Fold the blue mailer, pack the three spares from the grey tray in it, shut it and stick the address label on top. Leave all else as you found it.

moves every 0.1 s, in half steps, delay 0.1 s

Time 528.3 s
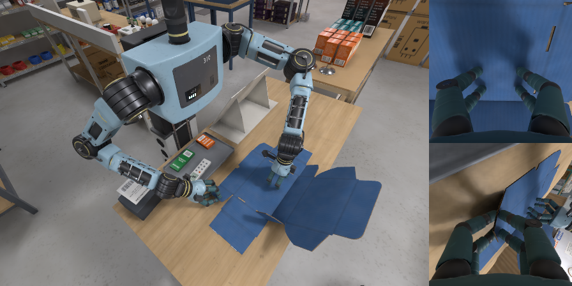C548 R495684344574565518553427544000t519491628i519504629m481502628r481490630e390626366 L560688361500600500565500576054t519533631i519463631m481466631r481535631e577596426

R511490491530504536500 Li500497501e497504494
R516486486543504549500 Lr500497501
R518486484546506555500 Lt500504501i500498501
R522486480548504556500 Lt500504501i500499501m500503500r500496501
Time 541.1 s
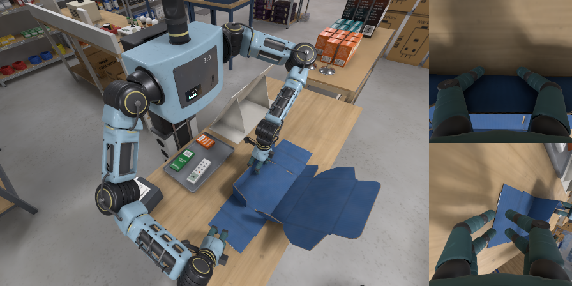C548 R497682302525575561527434570014t518485631i519515631m481515631r481484631e427630317 L543688380497600503566500575052t519534631i519466631m481466631r481535631e581595434

R507526507
R509528507 Lm500502501
R513522511
R515512514
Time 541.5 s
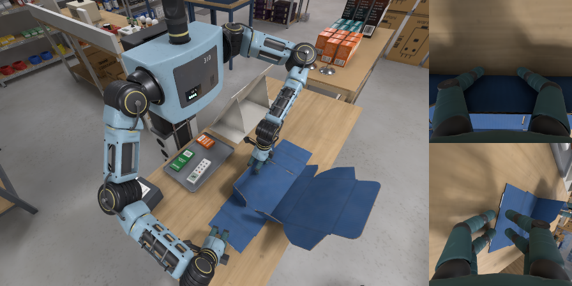C548 R499686303524575561527434570014t518485631i519515631m481515631r481484631e428631317 L543688380497600503566500575052t519534631i519466631m481465631r481535631e581595434

R513504513
R509502509500500498500
R503500506496498485500r500500501
R499498508489498473500t500499500 Lr500486499
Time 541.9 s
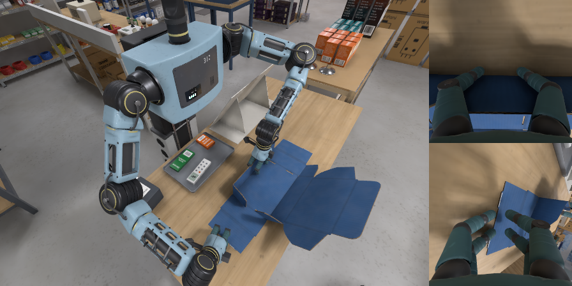C548 R499686304526575561526434571014t518485631i519515631m481515631r481483631e427632318 L543688380497600503566500575052t519534631i519466631m481466631r481535631e581595435

R497496510486500462500 Lm500502501
R497494510483506458500 Li500500501
R497494510483510456500t501498500r500504499
R497494510483512458500t501497501r500506499
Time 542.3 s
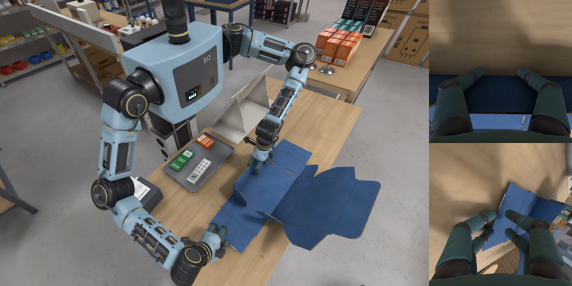C548 R499685305543573553514437576013t518486630i519515631m481515631r481480632e417633324 L543688380497600503566500575052t519534631i519466632m481466631r481535631e581595435

R499496508487510468500
Rr500508498
R502502504t500497501 Li500500499m500503501
Rr500509497
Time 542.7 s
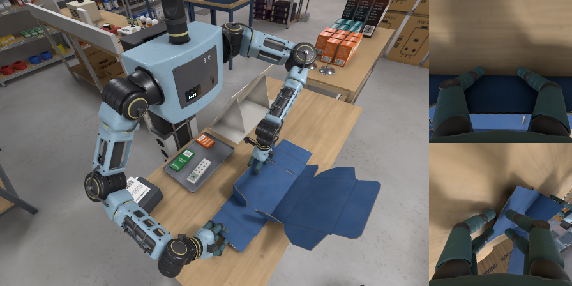C548 R499685305555569546509440579014t519485631i519515631m481515631r481481632e412633329 L543688380497600503566500575052t519534631i519466632m481466631r481535631e581595435

hold
R504502504t499497501r500509497
R504502504500502500500 Lr500485499
R505502507500516500500
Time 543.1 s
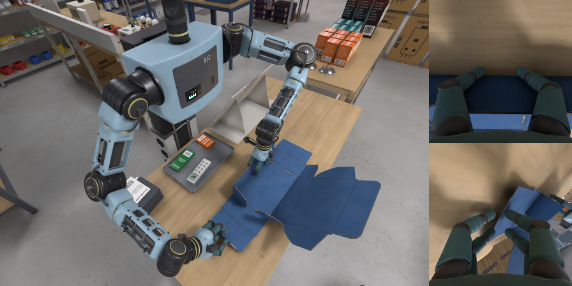C548 R498685305556569546510440579014t519485631i519515631m481515631r481483631e411633329 L543688380497600503566500575052t519534631i519466631m481466631r481535631e581595435

R509502511500530498500r500508497
R511502513500542498500r500508498
R512502515500548498500t500497501
R512502515500550498500
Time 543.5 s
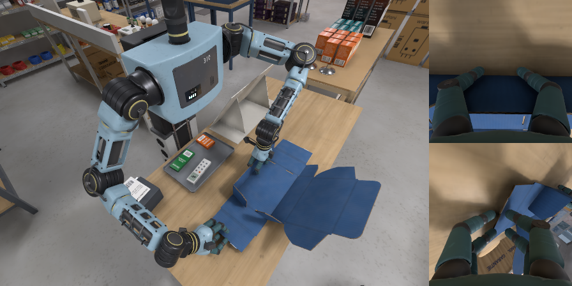C548 R499685306564569534525440576015t518484631i519515631m481515631r481485631e407634335 L543688380497600503566500575052t519534631i519466631m481466631r481535631e581595435

R513502513500552498500
R515502512502556500500
R515500508506558501500e490516573
R514498504513560506500r500505498e502518569
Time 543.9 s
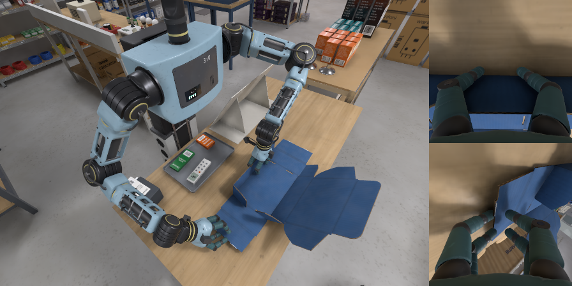C548 R501684307571569513547440565015t518484631i519515631m481515631r481486631e403635346 L543688380497600503566500575052t519534631i519466631m481466631r481534631e581595435

R512496499521560508500t501498501r500505499e514520560 Lr500485499
R509494493531560511500r500504499
R505492490541556515500r500502500
R507488491551536516500r500499500
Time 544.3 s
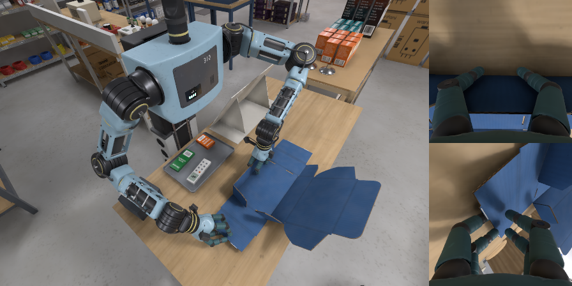C548 R502684306569572501567436537018t519481632i519515631m481515631r481490630e405638354 L543688380497600503566500575052t519534631i519466631m481465631r481534631e581595435

R511488493557512516500t500496500i500506500m500506500r500490501
R514484500548486517500t500490499i500510500m500510500r500485501
R515478506534468516500t500490499 Lm500504500
R516474516515452514500t500492499
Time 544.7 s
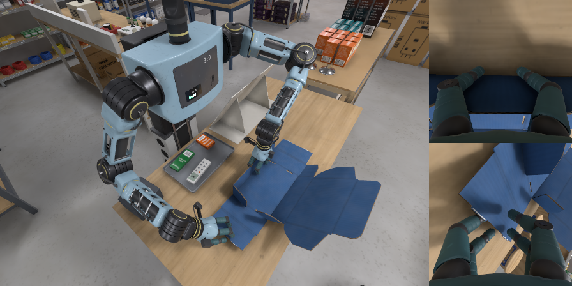C548 R504681307562576521573435520033t519473632i519523631m481523631r481478631e411640344 L543688380497600503566500575052t519534631i519466631m481465631r481534631e581595435

R516470522499442510500 Li500501500
R517470528489434507500t500499499
R517468532485434506500t500502499e535488439
R522462537483440510500t500503499e540490448
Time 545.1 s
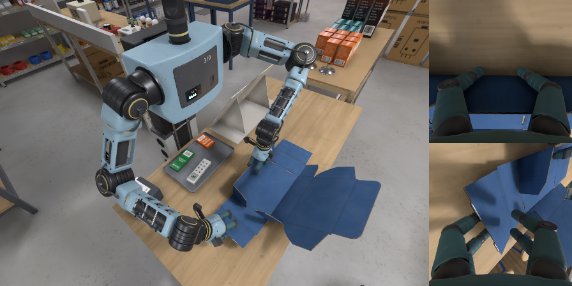C548 R506677311548579537565439545040t519469631i519525631m481525631r481475631e416637333 L543688380497600503566499575052t519534631i519466631m481465631r481534631e580595434

R532454542481452512500t500504500
R543442551478468518500t500506499i500488497m500488497r500512497
R554436560476484521500t500515496i500474491m500474491r500528490 Lm500505501r500486499
R565438572476494521500t500521493i500466484m500466484r500537483
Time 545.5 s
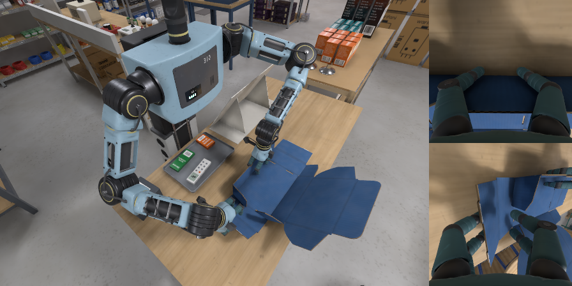C548 R511668319532588536558452565023t519476629i519516629m481516629r481480630e424636326 L543688380498600502566499575052t519534631i519466631m481465631r481534631e580595434

R572448578478498520500t500498501i500509502m500509502r500495501
R577462585480500518500t500491504i500521507m500521507r500481506e597500480
R572478580484500514500i500525507m500525507r500478506e592498486 Li500500501
R534490536493500505500i500513503m500513503r500483504
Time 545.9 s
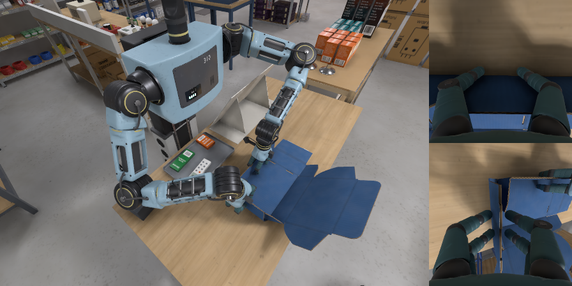C548 R522662332522594525563467570030t519476631i519522631m481522631r481475631e439637323 L543688380497600503566500575052t519534631i519466631m481466631r481534631e581595434

R488502485504498496500i500504500m500504500
R450512442513498489500t500499500i500499500m500499500r500501500 Lr500487499
R432516420518500486500r500506499
R425508411518500484500t499500500 Li500500499
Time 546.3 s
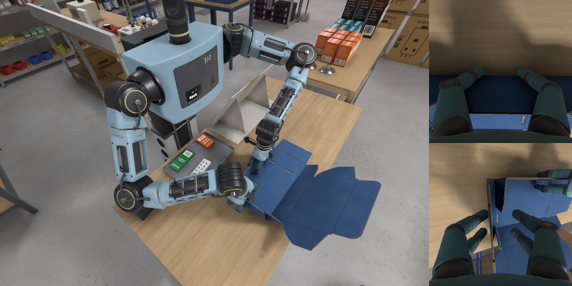C548 R518662327525592529561461569036t519474631i519526631m481526631r481470632e432635321 L543688380497600503566500575052t519534631i519466632m481465631r481533631e581595435

R423496411516500486500t499493500i500506500m500506500r500498499
R427480413t500488500i500512500m500512500r500490500e430472492 Lr500488499
R430472420507500495500r500490500
R436486425502500498500
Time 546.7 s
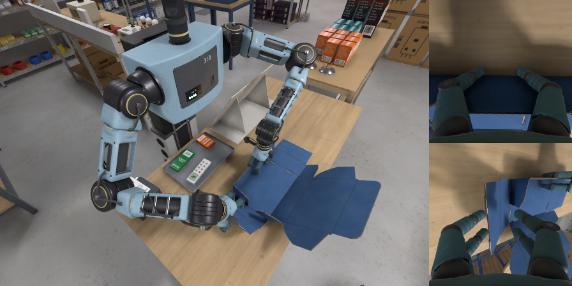C548 R506660313532588536558452566054t518464631i519534631m481534632r481465632e419630320 L543688380497600502566500575052t519534631i519466631m481465631r481533631e581595435

R439508429t500498500
R441526429 Li500499500m500506500
R443540433
R452554444498500504500 Lr500489500
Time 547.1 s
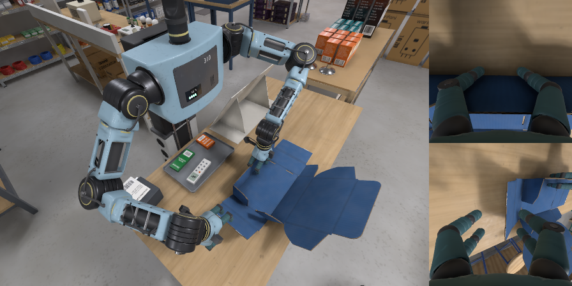C548 R496663302532587536558452566059t519462631i519538631m481538631r481463632e413627319 L543688380497600502566500575052t519534631i519466631m481466631r481533631e581595435

R466568460496500504500
R488582485495500506500
R504584502493500505500
R509562509 Li500499500
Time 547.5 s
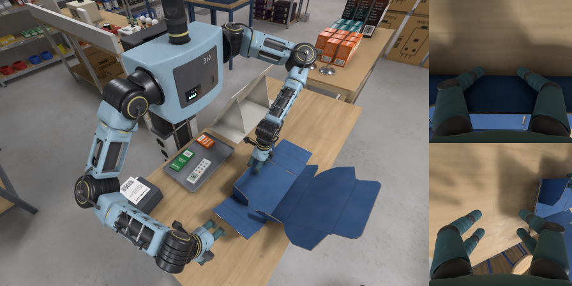C548 R492675297530589535558454567060t519462631i519538631m481538631r481463632e412628321 L543688380497600503566500575052t519534631i519466631m481466631r481534631e581595434

R507536507
hold
Lr500489500
Lm500505501
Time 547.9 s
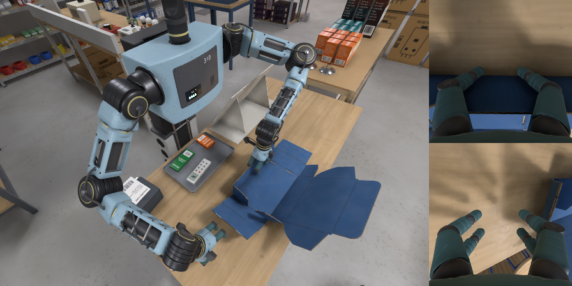C548 R492679298530590533559455567060t519462631i519538631m481538631r481463632e413629321 L543688380497600503566500575052t519534631i519466631m481466631r481534631e580595434

hold
R506498503500500502500
R532490516498500504500
R561478531495500506500
R571456546498500502500
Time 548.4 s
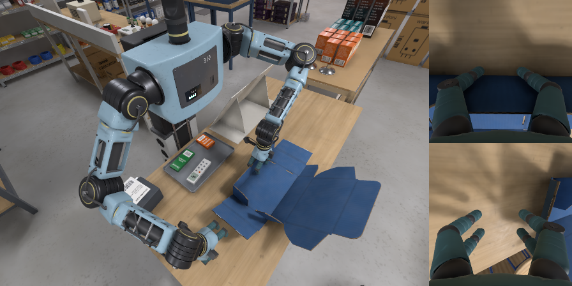C548 R496678300528590532560457568060t519462631i519538631m481538631r481463632e415629321 L543688380497600503566500575052t519534631i519466631m481466631r481534631e581595434

R568434556502500496500e541516496 Lr500489500
R563424563500500498500
R565424568496500504500
R568434574489500509500
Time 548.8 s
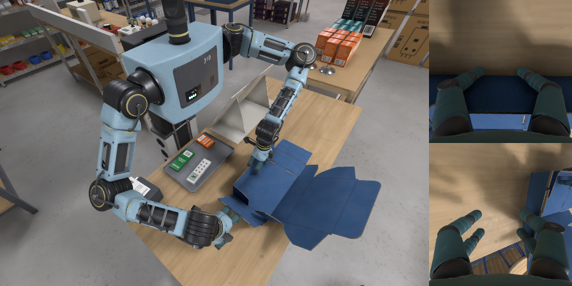C548 R507667309528591531560458568060t519462631i519538631m481538631r481463632e422632320 L543688380497600503566500575052t519534631i519466631m481466631r481534631e581595434

R572444578487500513500t500496500i500505500m500506500r500495500
R572458580481500512500
R570472578477500512500m500507500e584498485
R566486574472500513500m500506499e582490483
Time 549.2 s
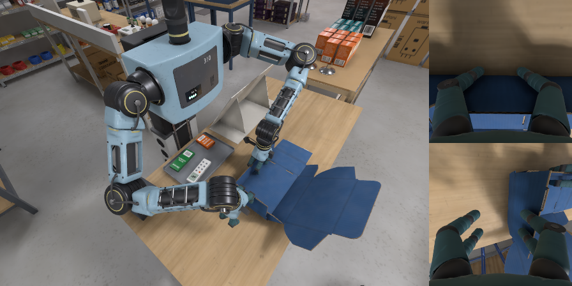C548 R518659322521595522562469572066t519458631i519541631m481541631r481459632e435633318 L543688380497600503566500575052t519534631i519466631m481466631r481534631e581595434

R561500567472500515500e583484481
R554516560472502517500e586482487 Li500500501r500490500
R550530556472502521500e589480492
R543544549469502525500e588486506
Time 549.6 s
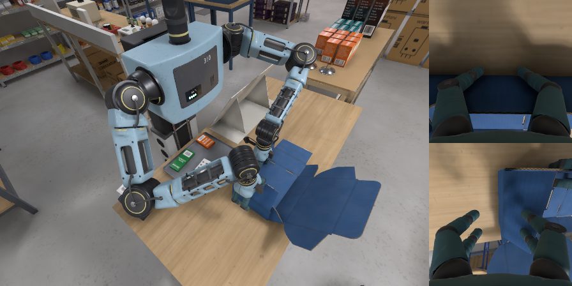C548 R526661332512599506565488575066t519458631i519540631m481543631r481458632e449630315 L543688380497600503566500575053t519534631i519465632m481466631r481534631e581595434

R536552540469502525500 Li500501500
R523542525476500519500i500504500m500501500
R513526513487500511500i500506500m500498501 Lm500504500
Ri500508500m500497501
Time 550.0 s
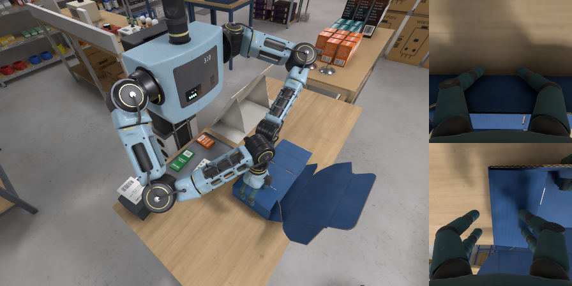C548 R530667336500600492566506575062t519458631i519536631m481545631r481458632e460629318 L543688380497600503566500575052t519534631i519466632m481466631r481534631e580595434

Ri500510500 Li500500499
Ri500511500m500498500
Ri500512500
Ri500513500 L502516504
Ri500513500 L500504504
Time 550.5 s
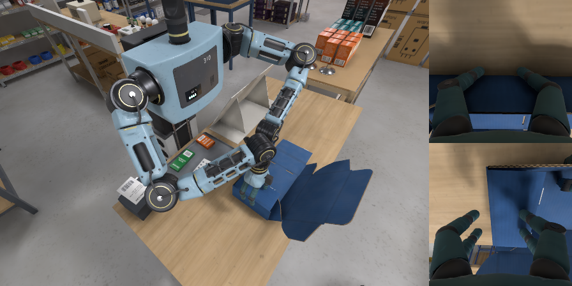C548 R530668337500600492566506575064t519458631i519539631m481542631r481458632e460629318 L543688380497600503566500575052t519534631i519466631m481466631r481534631e580595434

Ri500512500 L500486504
L497456506r500491500
L495424506t500506500i500494500m500497500r500501500
Ri500504500 L493398505t500518500i500480500m500481500r500523500e514444520
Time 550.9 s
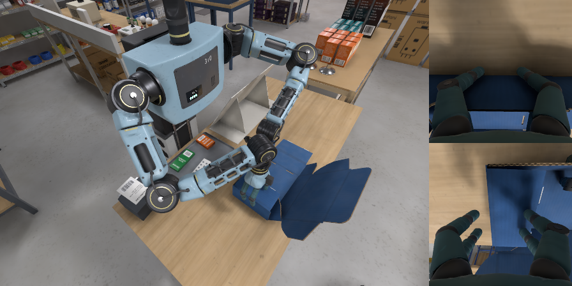C548 R531668336499600492566506575073t519458631i519547631m481542631r481458632e460629318 L543684381496600504566500575052t519534631i519466631m481469631r481526631e582592436

Ri500502500 L499388506500500502500t500520500i500478500m500477500r500528500
Ri500501500 L525392497488506501500t500514500i500484500
Ri500498501 L555400490474510501500i500493500r500513499
Ri500497501 L584412483458514501500
